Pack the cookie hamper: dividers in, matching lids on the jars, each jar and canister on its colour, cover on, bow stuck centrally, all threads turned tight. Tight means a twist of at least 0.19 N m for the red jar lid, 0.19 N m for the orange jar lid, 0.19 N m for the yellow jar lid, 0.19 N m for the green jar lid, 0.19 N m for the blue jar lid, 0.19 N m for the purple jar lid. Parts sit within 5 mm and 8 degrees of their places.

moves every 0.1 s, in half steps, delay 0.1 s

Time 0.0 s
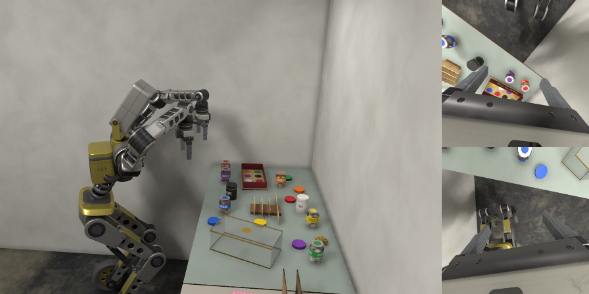C521 R461670652499600500533501406110e425633593 L476671723500600500467500594110e414630757

hold
R500494500 L500494500
R500482500e500482500 L500482500e500482500
R500466500e500464500 L500466500e500464500
R500454500e500456500 L500452500e500456498
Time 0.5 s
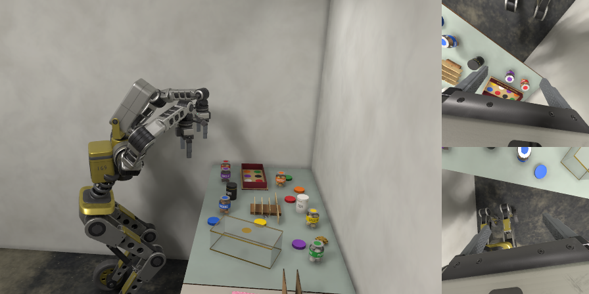C521 R461667652499600500533501406110e425631593 L476668723500600500467500594110e414629757

R500450500e500456502 L500450500e500458496
R500454500e500458502 L500454500e500460498
R500458500e500458500 L500460500e500460500
R500460500e500458500 L500462500e500460500
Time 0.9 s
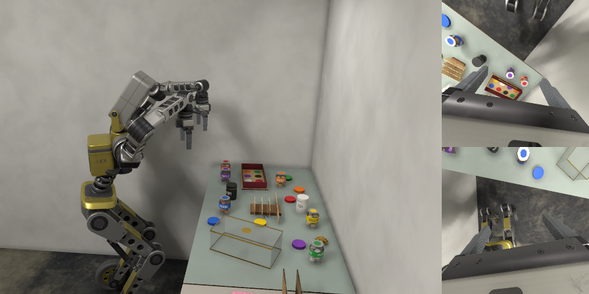C521 R461657652499600500533501406110e425622593 L476658723500600500467500594110e414619756

R500468500e500462498 L500468500e500460504
R500484500e502474496 L500482500e500470506
hold
hold
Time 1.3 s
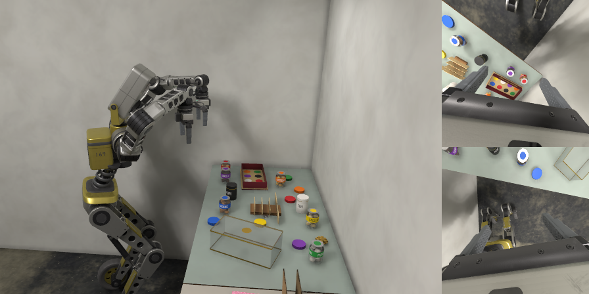C521 R461651652499600500533501406110e425614593 L476652723500600500467500594110e414611757

hold
hold
hold
L500500498
L500500494496498500500
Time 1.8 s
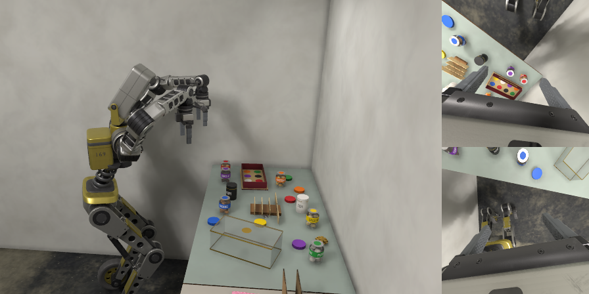C521 R461651652499600500533501406110e425614593 L476652723500600500467500594110e414611757

L501500486492496499500
L502502478486494497500
L502502470480492497500e495496508
L501500462474488498500e495494508
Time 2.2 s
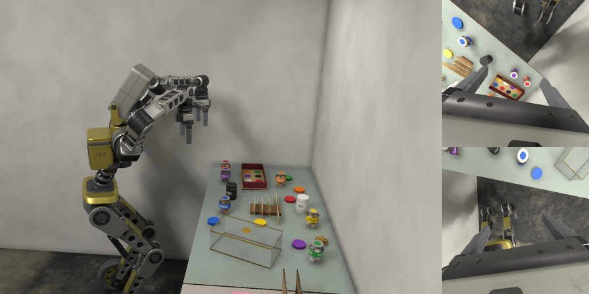C521 R461651652499600500533501406110e425614593 L476653719502600492464508593110e414611758

L501494452470484500500e495498512
L500490446464480500500e495498516
L500486440458476503500e491498521
L500476436452472505500e490498523
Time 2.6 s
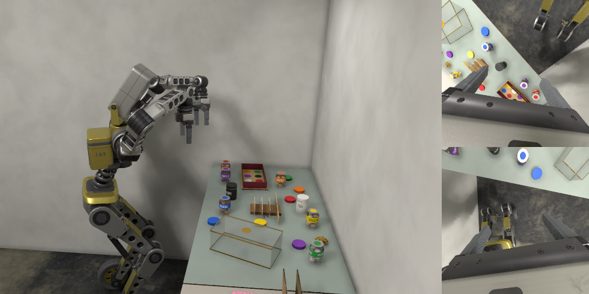C521 R461651652499600500533501406110e425614593 L477651708504595468452530582110e412611760

L501464432449468510500e490498525
L501454432445464514500e490498525
L504446436439458520500e486498529
L508436443436454526500e486500531
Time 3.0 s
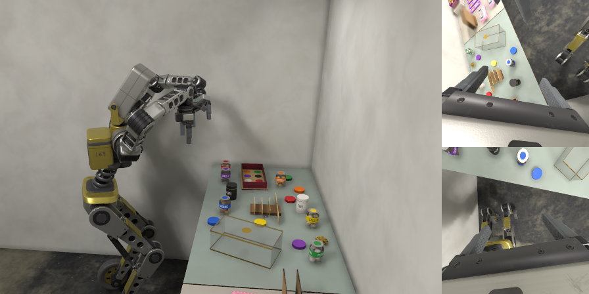C521 R461651652499600500533501406110e425614593 L477643693510576435430552550110e410610765

L515426455432452533500e486500531
L520420469430448539500e484500533
L527418486429446547500e482502535
L534420504426444555500e482502533
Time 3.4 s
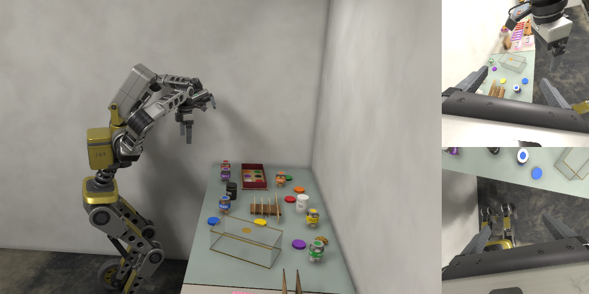C521 R461651652499600500533501406110e425614593 L480627685525540412409541492110e407610772

L542430525426442561500e480502533
L547446545426442567500e480504535
L550466563425442571500e480506535
L552488581425440573500e478506536
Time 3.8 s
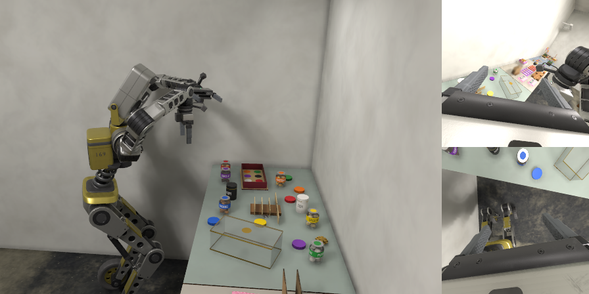C521 R461651652499600500533501406110e425614593 L490613692554508416419477446110e403610779

L549510595429438575500e476508536
L539530606431438575500e476508534
L526548613435438573500e474510534
L512560619439436570500e472510534
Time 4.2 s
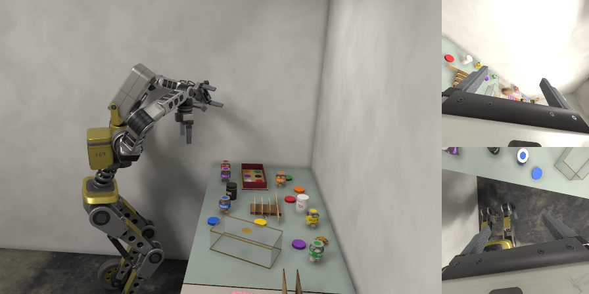C521 R461651652499600500533501406110e425614593 L499617713583509446477416451110e397612787

L496570621442436568500e472510534
L500500502500498500500
L500504504498498502500
hold
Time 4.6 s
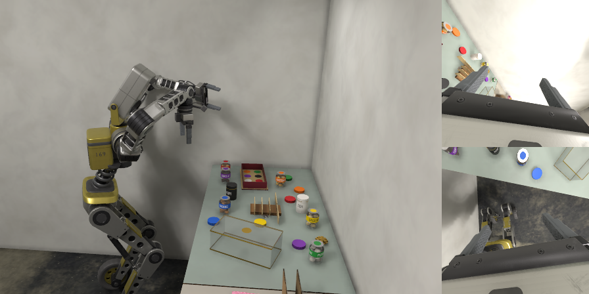C521 R461651652499600501533501406110e425614593 L500621720588516456497408461110e395613790

hold
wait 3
R498500504504504502500
R494502506508508503500
R492502507510514505500e489504491
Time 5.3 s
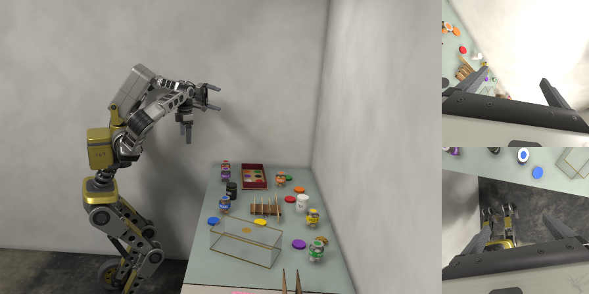C521 R461651653498600503531503405110e425614593 L500621720588516456497408462110e395613790

R489500509515518507500e485504489
R487500515519522511500e485508485
R485498517525528514500e485514481
R483496519529532516500e482518477
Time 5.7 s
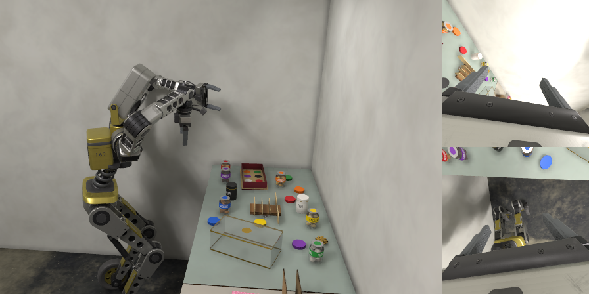C521 R458651655493598516516517403110e422615590 L500621720588516456497408462110e395613790

R482492523531536520500e480520475
R482486527534540526500e480522475
R482478529538542531500e480528473
R482472531543544537500e480532471
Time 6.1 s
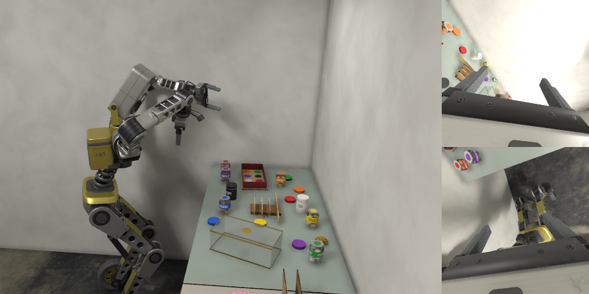C521 R455649660485589543483540410110e418620585 L500621720588516456497408462110e395613790

R484464533545546545500e480536469
R488452533548546553500e484540471
R492442531548546561500e486546471
R498434524549542569500e488548473
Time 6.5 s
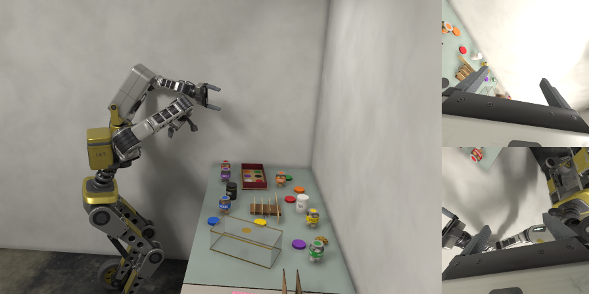C521 R451640667478561576438552441110e414627578 L500621720588516456497408462110e395613790

R505426518551538577500e492550476
R513420511552532587500
R520418503553524597500
R532420496551514603500e513558485
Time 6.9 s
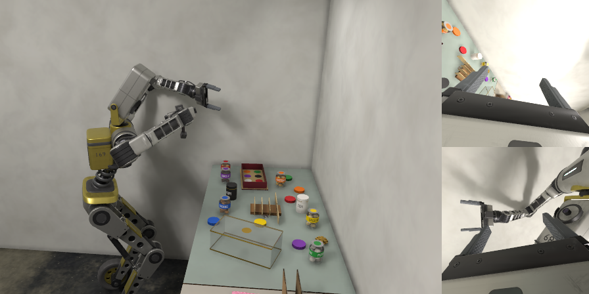C521 R453623669479512597404516477110e412638573 L500621720588516456497408462110e395613790

R541424489550504609500e521560489
R555432484550498613500e524560492
R573442481550494613500e528554498
R593456484548492611500e536546504
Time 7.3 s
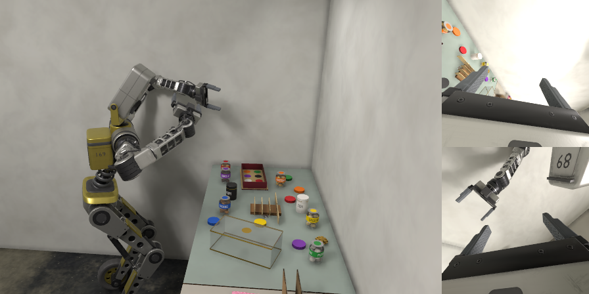C521 R464607666493463593421446472110e416651571 L500621720588516456497408462110e395613790

R609472489542492609500e541538507
R614494498535490608500e545530511
R611520514531490606500e547526517
R603544535523486607500e550518521 Le500500500
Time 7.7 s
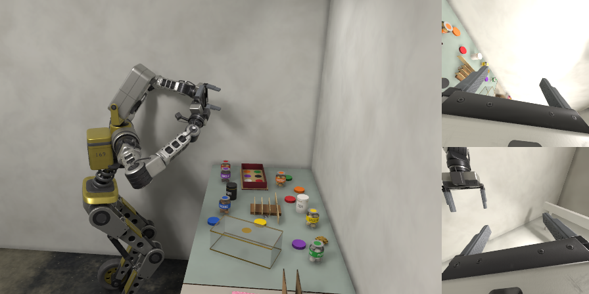C521 R487603665528445579485417447110e425660572 L500621720588516456497408462110e395613790

R584564554515482607500e554508524
R567582574508478612500e554496528 Le500502500
R542598583497480606500e548486529 Le500500500
R519600579486486595500e542478529
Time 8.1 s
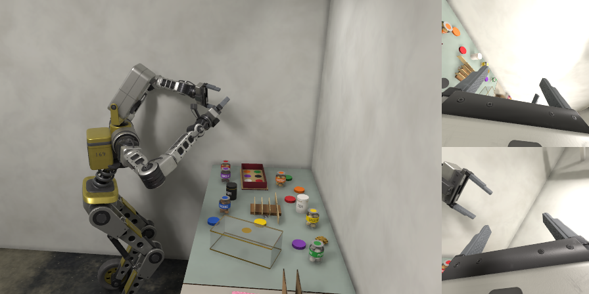C521 R503619678551472581556439443110e436662578 L500621720588515456497408461110e395613790

R503602568476490582500e538472529
R489596551467494568500e532470526
R482588533462498557500e528468526
R475580518457500547500e524466526
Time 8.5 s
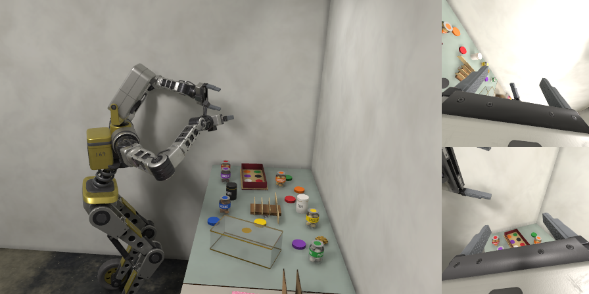C521 R502640691549519585586472457110e445656584 L500621720588516456497408461110e395613790

R468572506455500541500e520464525
R462564495454500537500e516460525
R457556483454500535500e511460521
R454548473454500531500e507460522
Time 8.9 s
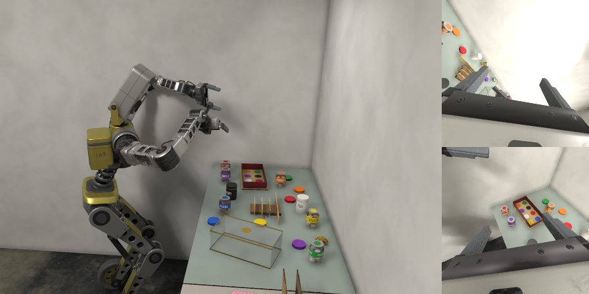C521 R495655692537559572592487464110e449648589 L500621720588515456497408461110e395613790

R456540467456500529500e505460522
R455530463458500527500e503462520
R457520459457500523500e501462518
R459514455459502521500e497464516
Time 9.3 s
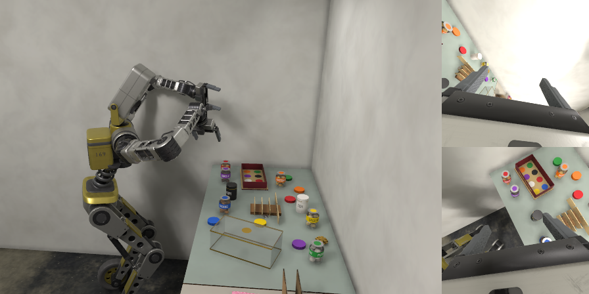C521 R485663684521586547594495467110e450640593 L500621720588515456497408461110e395613790

R461508457463502519500e495466514
R463502458467502516500e495470514
R467496460471502514500e495472512
R471494462473502512500e495476510
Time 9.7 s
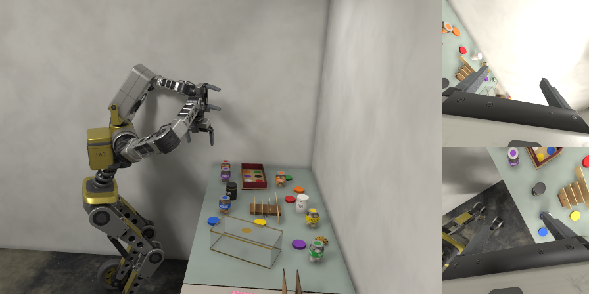C521 R476664674509597522594499466110e449633596 L500621720588515456497408461110e395613790

R476492468477502512500e495478510
R478492473481502509500e495482508
R482492477482502507500e494486506
R487494483486500505500e496488506
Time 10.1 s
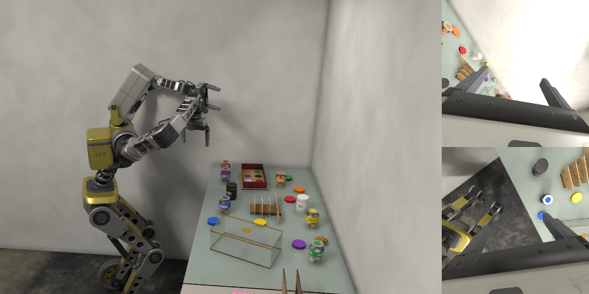C521 R471662667502600506594500465110e447628598 L500621720588515456497408461110e395613790

R491494489492500503500
R496496494496500502500
hold
hold
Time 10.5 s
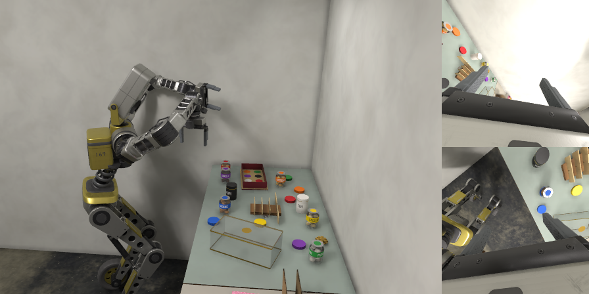C521 R469661665500600500594500465110e447626599 L500621720588515456497408461110e395613790

B500500499
B500500492
B500500478
R500502498 B500500462
L499500494 B500500449
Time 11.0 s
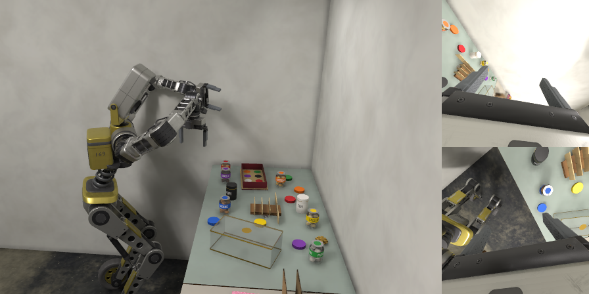C521 R469661662500600500593500462110e444626597 L501621717587515453496408462110e398613789

R499500496500502500500 B500500439
B500500433
B500500431
B500500433
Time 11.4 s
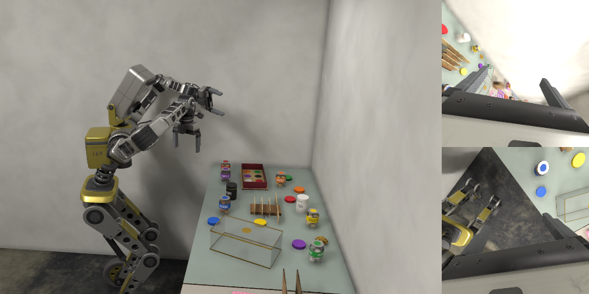C521 R462661644500600500584500446110e426627584 L503621692577516438489408463110e415613782

B500500438
B500500447
B500500460
R501500502 L501500502 B500500474
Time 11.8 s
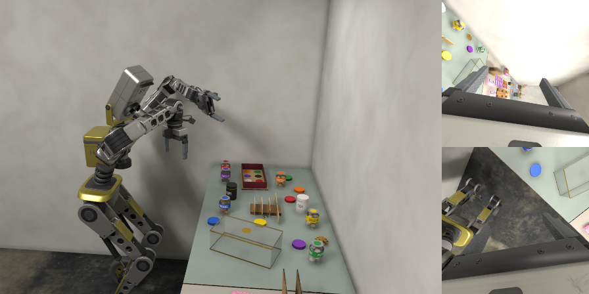C521 R451661627500600500572500431110e405627575 L501621666564516425482408466110e432613771

B501500489
R502500503 L502500503 B506500492
B515500482
R502500499 B527499467
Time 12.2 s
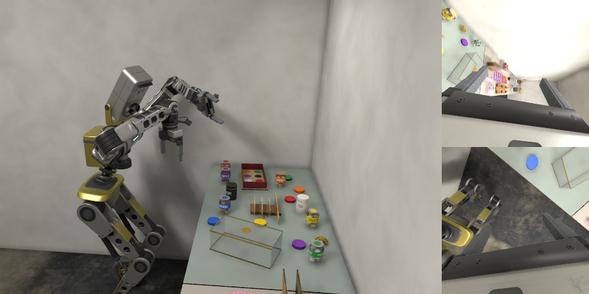C521 R449661623500600500568500427110e400626573 L500621660560515422480408467110e437613768

B538498454
R502502496 L501502494 B546498444
R501502497 B552497436
B557496430
